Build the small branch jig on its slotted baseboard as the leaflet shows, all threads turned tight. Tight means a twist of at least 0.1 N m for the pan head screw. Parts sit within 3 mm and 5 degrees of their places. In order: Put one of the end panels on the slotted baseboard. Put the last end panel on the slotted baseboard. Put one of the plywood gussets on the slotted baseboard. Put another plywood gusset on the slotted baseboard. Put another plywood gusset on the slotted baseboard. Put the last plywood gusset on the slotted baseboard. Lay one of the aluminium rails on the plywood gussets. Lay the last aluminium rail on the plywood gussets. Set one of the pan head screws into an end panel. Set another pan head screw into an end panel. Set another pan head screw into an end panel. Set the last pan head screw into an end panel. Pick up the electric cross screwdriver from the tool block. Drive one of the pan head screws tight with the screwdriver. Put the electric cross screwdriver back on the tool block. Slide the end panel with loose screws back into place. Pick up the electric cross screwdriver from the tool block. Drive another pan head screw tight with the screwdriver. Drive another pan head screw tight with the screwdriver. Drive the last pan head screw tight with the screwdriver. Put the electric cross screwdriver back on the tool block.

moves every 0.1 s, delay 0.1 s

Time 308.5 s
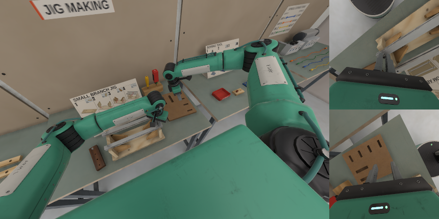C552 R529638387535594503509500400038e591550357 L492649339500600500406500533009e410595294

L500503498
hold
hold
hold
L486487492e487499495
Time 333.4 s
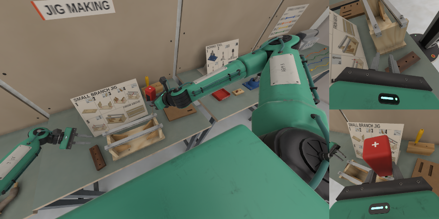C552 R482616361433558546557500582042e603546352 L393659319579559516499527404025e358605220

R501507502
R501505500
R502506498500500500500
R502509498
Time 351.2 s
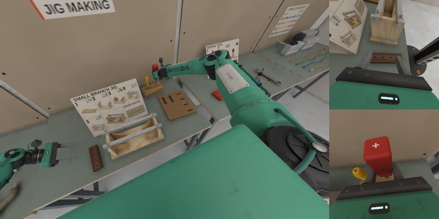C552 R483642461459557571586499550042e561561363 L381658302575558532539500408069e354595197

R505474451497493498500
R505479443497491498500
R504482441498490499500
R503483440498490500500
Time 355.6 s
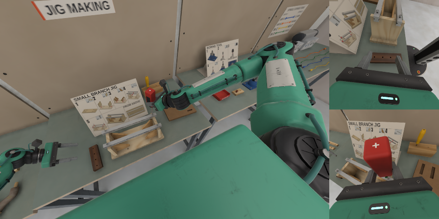C552 R481620363431555546555499583042e603551353 L380658303575558532539500408069e354596199

R500505501
R500500502
R499498501498498499500
R500496500499493500500
R501487496500489506500
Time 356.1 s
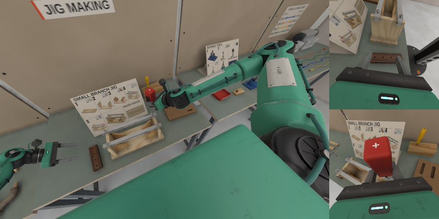C552 R481620362431557544554500584042e603549352 L381658303575558532539500408069e354596198

R502478493501487512500
R505477487500483516500
R507481483500477519500
R512484479501473516500
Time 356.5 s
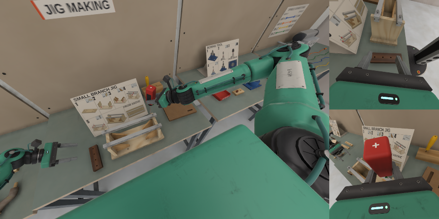C552 R481613360417547530537506593042e613551346 L381658302575558532539500408069e354596197

R516487476503471511500
R518487472505469506500
R520490470506468500500
R519497472508471491500
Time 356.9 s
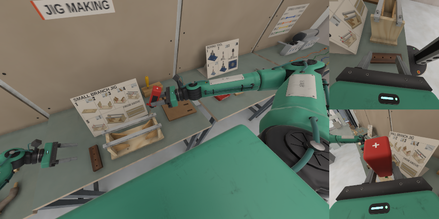C552 R486608350405531493495507600042e624559337 L380658303575558532539500408069e353596197

R518507477510476484500
R513518485510484482500
R508523492508490484500
R504516497504495491500
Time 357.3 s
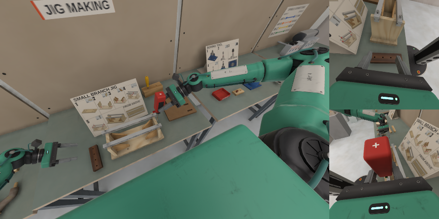C552 R493611341420549467462499592042e622548339 L381658303575558532539500408069e354596198

R502505499
hold
hold
R501498499500500500500
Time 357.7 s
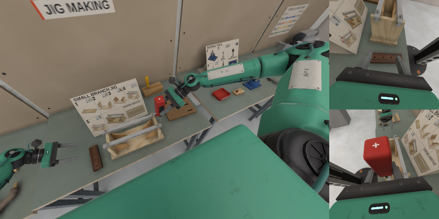C552 R494615340425557465458500591042e619546341 L381658302575558532539500408069e354596197

hold
R497500498
R491502497500500500500
R488504497
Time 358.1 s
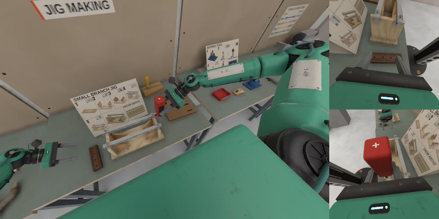C552 R494615340426557465458500591042e618546342 L381658303575558532539500408069e354596197

R490505497500500499500
R494505498
R498504499
R501505499
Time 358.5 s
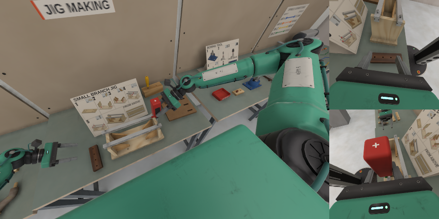C552 R490618339426558465457500591042e613546345 L381658303575558532539500408069e354596197

R503507500
R503509500
R502510500
hold
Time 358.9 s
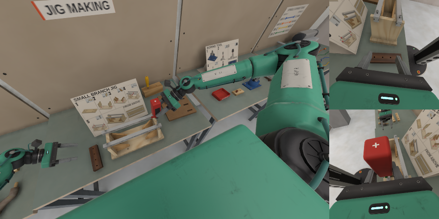C552 R490619340425557465457500590042e613548346 L380658303575558532539500408069e354596198

hold
R501510499
hold
R501510499
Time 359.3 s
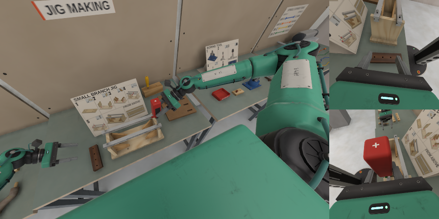C552 R490619341426557465457500590042e613548346 L380658303575558532539500408069e354596199

hold
hold
R501510499
R501511499
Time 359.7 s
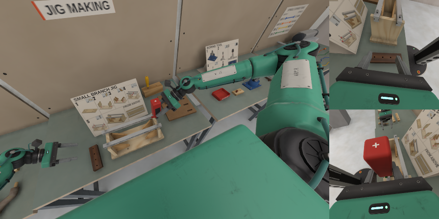C552 R490619341425557465457500590042e613548346 L380658303575558532539500408069e354596199

hold
hold
hold
R501511499
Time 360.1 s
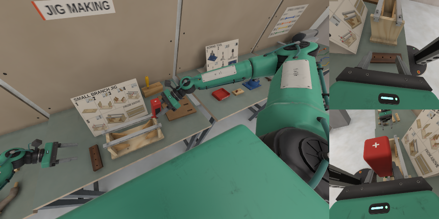C552 R490619341425557465457500590042e613548346 L380658303575558532539500408069e354596199

hold
hold
hold
R501511499
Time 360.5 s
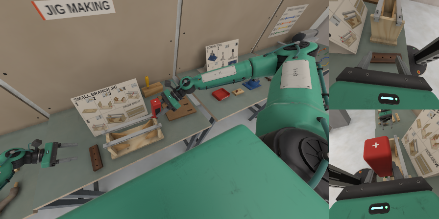C552 R490619341425557465457500590042e613548346 L380658303575558532539500408069e354596199

hold
hold
R501511499
hold
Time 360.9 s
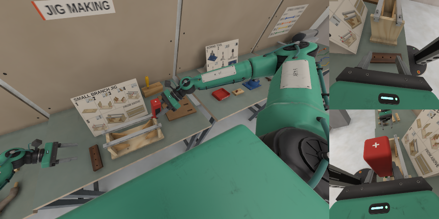C552 R490620341425557465457500590042e613548346 L380658303575558532539500408069e354596199

hold
hold
hold
R501510499
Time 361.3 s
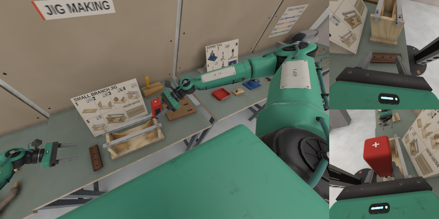C552 R490620340425556464457500590042e614549346 L380658303575558532539500408069e354596198

hold
hold
hold
hold
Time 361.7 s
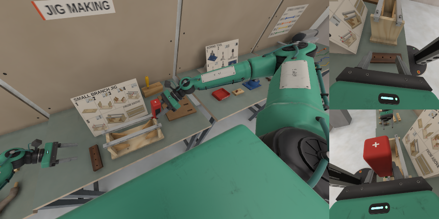C552 R490620340426556464456500590042e613549346 L380658303575558532539500408069e354596199

hold
hold
R500505500
R499500499e494491503
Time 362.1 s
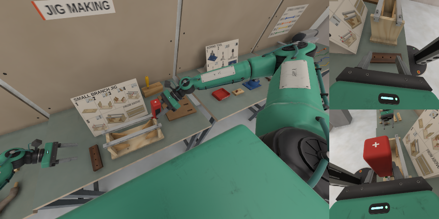C552 R490620340426557463455500589042e613549347 L380658303575558532539500408069e354596198

R499499499500498499500
R498496498500494500500
R490489495500499504500
R479482491500507510500
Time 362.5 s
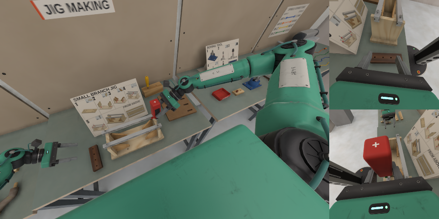C552 R489620339428557460452501588042e611547347 L381658303575558532539500408069e354596197

R465483485498515515500
R455487482496520516500
R452491480495522514500
R453493480494522512500
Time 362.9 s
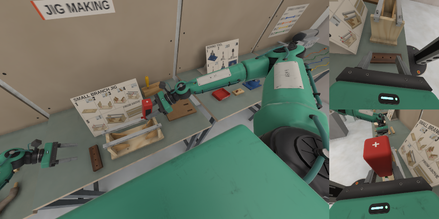C552 R475614335414543474469496595042e608553349 L381658303575558532539500408069e353596198

R456494480494521509500e454519521
R459494480494521505500e444515521
R460495480494521502500e434509521
R461497479494521498500e424506518
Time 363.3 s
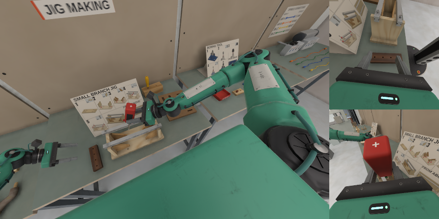C552 R456612327405531500500502600042e589560358 L381658302575558532539500408069e354596197

R460498477494521495500e412501513
R459498476495522491500e401499504
R458499473496522487500
R460501471498522484500
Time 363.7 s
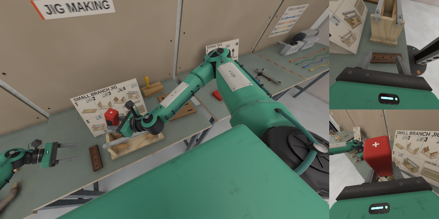C552 R439611319411538526531509595042e553561363 L381658302575558532539500408069e354596197

R468507474499518485500
R479511480500513487500
R491508490500507493500
R499502496
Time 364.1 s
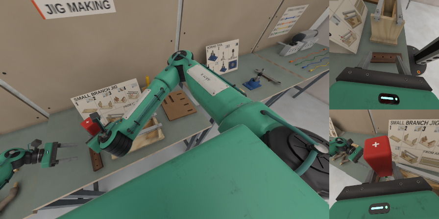C552 R425614310431556546556501583042e518560356 L381658303575558532539500408069e355595198

hold
hold
R497501505
R494505511501500501500
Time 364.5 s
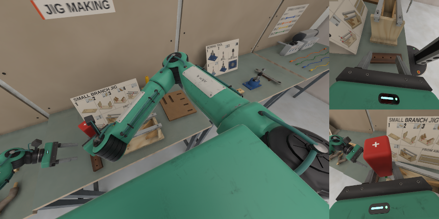C552 R424615309433558547558500582042e515561354 L381658303575558532539500408069e354595197

R496507510
R500507504
R502507499
R503508498
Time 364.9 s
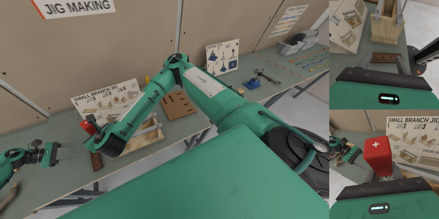C552 R422618312433557548558500582042e516562354 L381658303575558532539500408069e354596197

R503509498
hold
hold
hold
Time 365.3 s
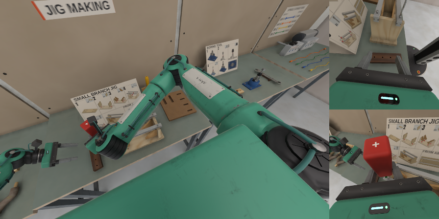C552 R422619312432554549558499582042e515563355 L381658303575558532539500408069e354596198

R501510500
hold
hold
hold
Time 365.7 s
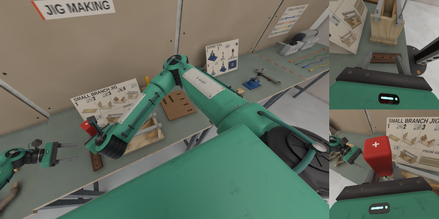C552 R422619312432555548557499582042e515563355 L381658303575558532539500408069e354596198

hold
R501510500
hold
hold
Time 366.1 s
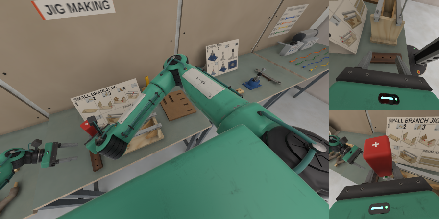C552 R422619312432555548557499582042e515563355 L381658303575558532539500408069e354596198

hold
R501510500
hold
hold
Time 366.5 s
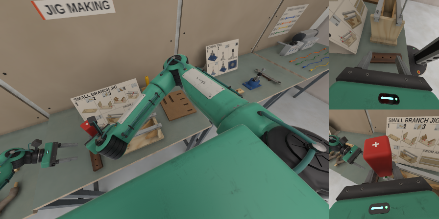C552 R422619312432555548557499582042e515564355 L381658303575558532539500408069e354596198

hold
R501510500
hold
hold
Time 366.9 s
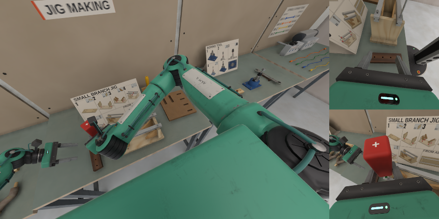C552 R422619312432555548557499582042e515564355 L381658303575558532539500408069e354596198

hold
R501510500
hold
R502510501499500498500
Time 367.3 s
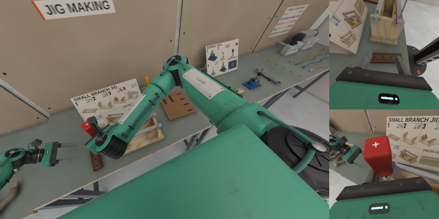C552 R422620312432555548557499582042e515564355 L381658303575558532539500408069e354596198

hold
R501509501
hold
hold
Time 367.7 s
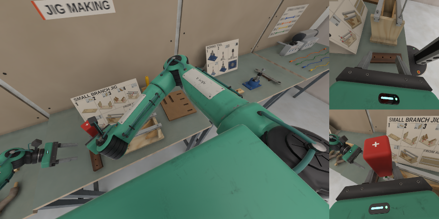C552 R422620312431555548557499582042e516564355 L381658303575558532539500408069e354596198

hold
hold
hold
hold
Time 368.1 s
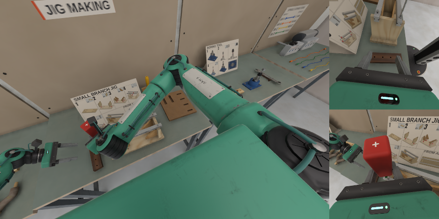C552 R422620312431555547555498583042e516563355 L381658303575558532539500408069e354596198

R502508502
R501504502
R500499502498502499500
R500498502499498499500
R500496501499494500500
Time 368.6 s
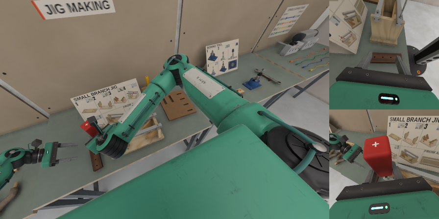C552 R422620312431556547556499583042e516563355 L381658303575558532539500408069e354596198

R500489503501499501500
R498483506502508501500
R492485512502518502500
R488491519501525503500
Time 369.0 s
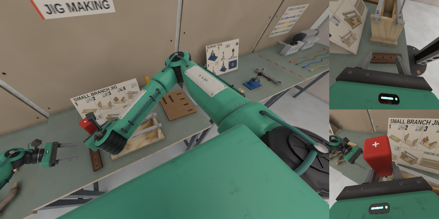C552 R421616313432556547556499583042e517561355 L381658303575558532539500408069e354595197

R488492525500528502500
R491491528500527500500
R495496526499522499500
R498502521498517499500
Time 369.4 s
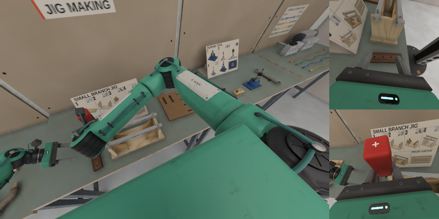C552 R416613324453555569583500556042e507564349 L381658303575558532539500408069e355595198

R500503512499509499500
R501500504500503500500
hold
hold
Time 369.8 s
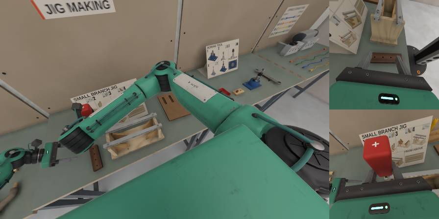C552 R415614330465557575591499542042e504566347 L381658303575558532539500408069e354595197

R500503505
R499508511
R499509510
R501508503
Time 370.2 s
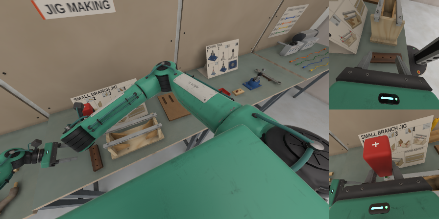C552 R414616332465557575591500542042e505567348 L381658303575558532539500408069e354595198

R502508498
R502508496
R502507498
R502508499
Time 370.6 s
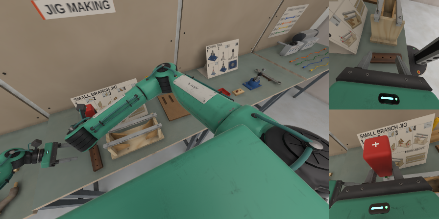C552 R414618333465555576591500542042e504568348 L381658303575558532539500408069e354596198

hold
hold
hold
hold
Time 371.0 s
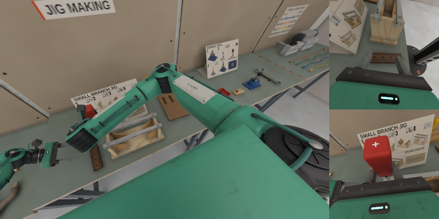C552 R414619333465555576591500542042e504568348 L381658303575558532539500408069e354596198

R502508500
hold
R502508499
hold
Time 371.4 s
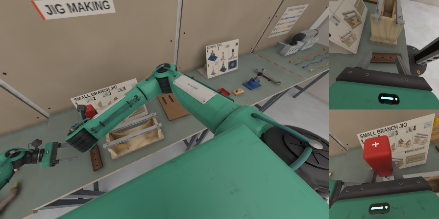C552 R414619333465555576591500542042e504568348 L381658303575558532539500408069e354596198

hold
R501508500
hold
hold
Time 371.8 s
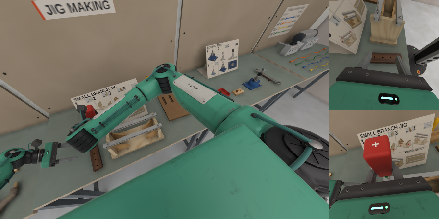C552 R414619333465555576591500542042e504569348 L381658303575558532539500408069e354596198

R502508500
hold
R502508499
hold
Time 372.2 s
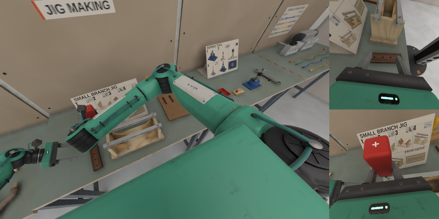C552 R414619333465555576591500543042e504569348 L381658303575558532539500408069e354596198

R501508500
R501508500
hold
R502508499
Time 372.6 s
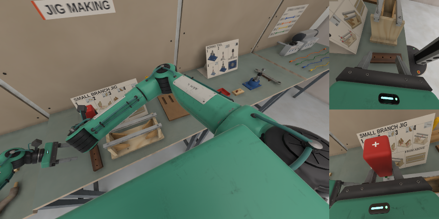C552 R414619333465555576591499542042e504569348 L381658303575558532539500408069e354596198

R502508500
R502508500
hold
R501508499
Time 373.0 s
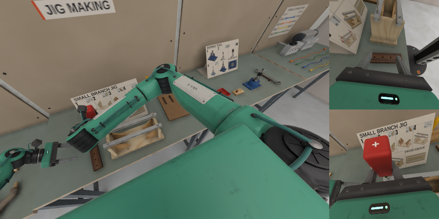C552 R414620333465555576591500543042e504569348 L381658303575558532539500408069e354596198

hold
hold
R502508500
hold
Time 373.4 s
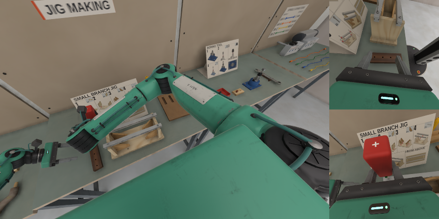C552 R414620333464554576590499544042e504569348 L381658303575558532539500408069e354596198

hold
hold
R502503501
R502499502497502500500
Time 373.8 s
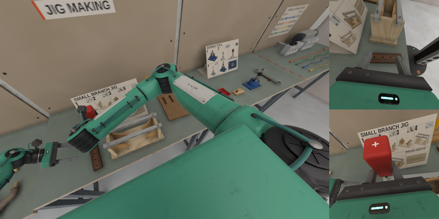C552 R414620333463555575590499544042e504569348 L381658303575558532539500408069e354596198

R501498502498498500500
R502496502499493500500
R508490509500494500500
R516484519499497499500
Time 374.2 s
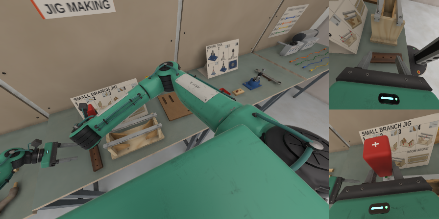C552 R414619334459557571587500550042e508568349 L381658303575558532539500408069e355595198

R525487533498498498500
R531494543496498498500
R534498549494498496500
R534499548493497495500e551487516
